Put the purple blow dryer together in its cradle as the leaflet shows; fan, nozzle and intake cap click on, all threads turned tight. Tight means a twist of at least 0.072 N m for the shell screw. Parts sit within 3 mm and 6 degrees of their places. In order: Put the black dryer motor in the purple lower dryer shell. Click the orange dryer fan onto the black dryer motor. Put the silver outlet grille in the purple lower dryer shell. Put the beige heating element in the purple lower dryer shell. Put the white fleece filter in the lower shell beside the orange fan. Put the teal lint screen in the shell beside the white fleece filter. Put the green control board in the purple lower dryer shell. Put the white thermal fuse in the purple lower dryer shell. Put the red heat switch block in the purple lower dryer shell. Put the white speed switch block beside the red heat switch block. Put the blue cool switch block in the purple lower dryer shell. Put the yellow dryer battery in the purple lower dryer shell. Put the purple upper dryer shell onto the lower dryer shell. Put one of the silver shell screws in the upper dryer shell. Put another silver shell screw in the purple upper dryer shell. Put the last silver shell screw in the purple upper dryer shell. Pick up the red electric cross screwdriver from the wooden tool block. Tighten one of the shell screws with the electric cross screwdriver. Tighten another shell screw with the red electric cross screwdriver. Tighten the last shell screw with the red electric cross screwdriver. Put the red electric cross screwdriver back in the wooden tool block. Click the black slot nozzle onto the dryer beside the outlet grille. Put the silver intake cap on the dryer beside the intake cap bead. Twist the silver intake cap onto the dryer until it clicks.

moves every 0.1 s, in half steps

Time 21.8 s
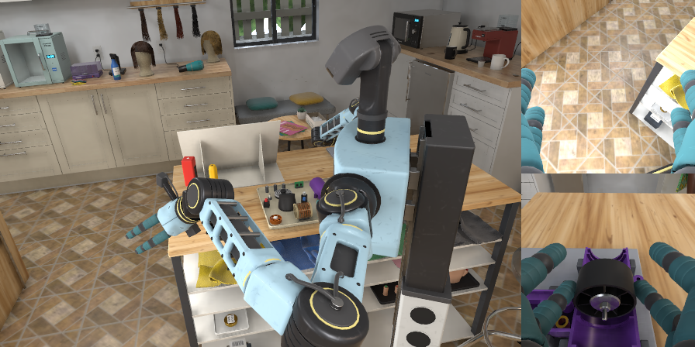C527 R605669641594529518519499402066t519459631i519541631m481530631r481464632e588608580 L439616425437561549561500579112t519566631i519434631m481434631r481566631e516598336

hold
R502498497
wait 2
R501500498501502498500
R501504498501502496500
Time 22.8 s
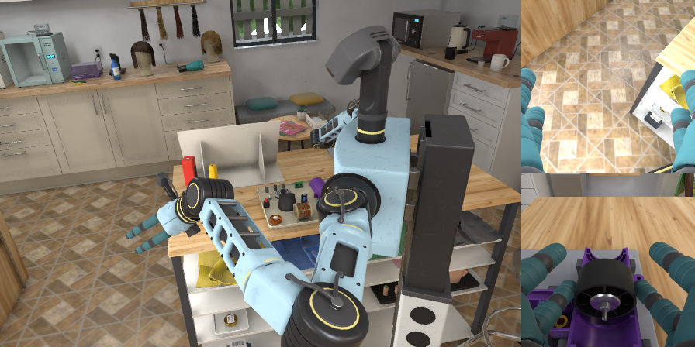C527 R604670641595525518519500402066t519459631i519541631m481530631r481464632e586610580 L439616425437561549561500579112t519566631i519434631m481434631r481566631e516598336

R501506498
R501506498
hold
hold
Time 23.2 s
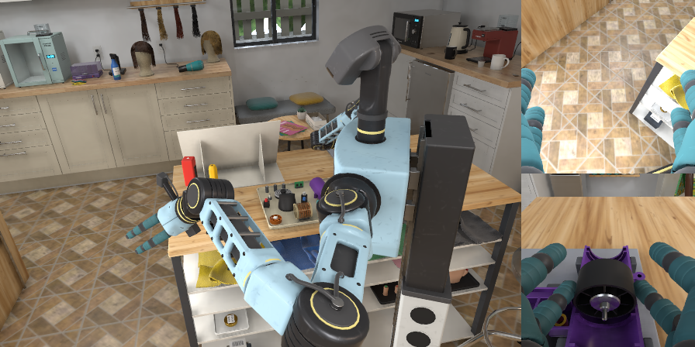C527 R605671641595525518518500402066t519459631i519541631m481530631r481464632e585611580 L439616425437561549561500579112t519566631i519434631m481434631r481566631e516598335

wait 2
R501500496
R501504496
R499508497
R501510498
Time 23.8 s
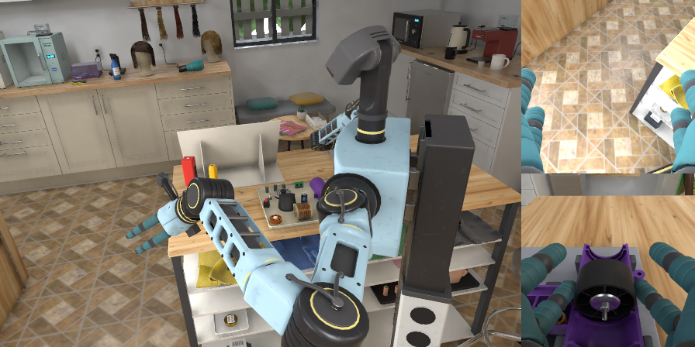C527 R604672641595525518519500402066t519459631i519541631m481530631r481464632e584612580 L439616425437561549561500579112t519566631i519434631m481434631r481566631e516598336

R501510498
R502510497
R502508497
hold
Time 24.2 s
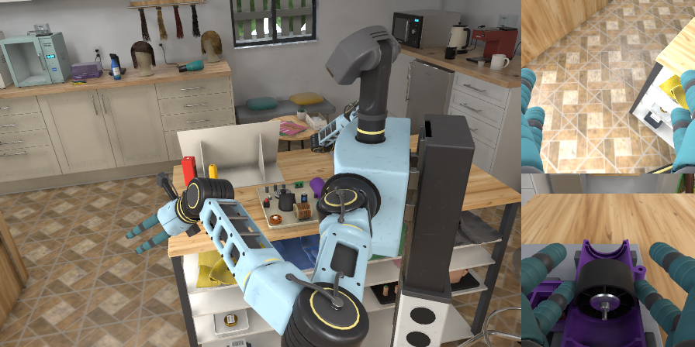C527 R605674641595525518518500402066t519459631i519541631m481530631r481464632e583613580 L439616425437561549561500579112t519566631i519434631m481434631r481566631e516598336

R501502498
hold
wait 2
Rm500509500r500496500
Rm500516500r500494500
